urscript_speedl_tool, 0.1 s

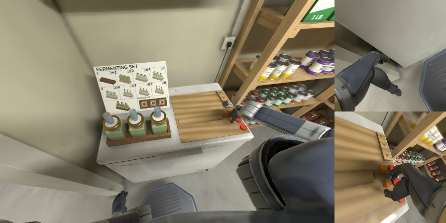R 400 594 413, 0 100 0, 52 0 86, 34, tips 15 22 124, 24 71 125, 6 71 125, -10 40 66, -21 39 60. L -265 961 1, 0 100 0, 24 0 -97, 96, tips 15 12 123, 21 -106 124, 4 -106 125, -13 -107 122, -28 -104 102. Base. Head -14 52. Camera 1482, 0 78 62, 100 0 0

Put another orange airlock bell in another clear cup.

speedl(in_tool([0.000, 0.000, 0.000, 0.00, 0.00, 0.00]), a=5) # right
rq_move(219) # right
set_thumb([0.000, 0.040, 0.000]) # right
set_index([0.000, -0.043, 0.000]) # right
set_middle([0.000, -0.043, 0.000]) # right
set_ring([0.000, 0.000, 0.000]) # right
set_little([0.000, 0.000, 0.000]) # right
speedl(in_tool([0.000, 0.000, 0.000, 0.00, 0.00, 0.00]), a=5) # left
rq_move(0) # left
set_thumb([0.000, 0.000, 0.000]) # left
set_index([0.000, 0.000, 0.000]) # left
set_middle([0.000, 0.000, 0.000]) # left
set_ring([0.000, 0.000, 0.000]) # left
set_little([0.000, 0.000, 0.000]) # left
set_base([0.000, 0.000, 0.00])
set_head([0.00, 0.00])
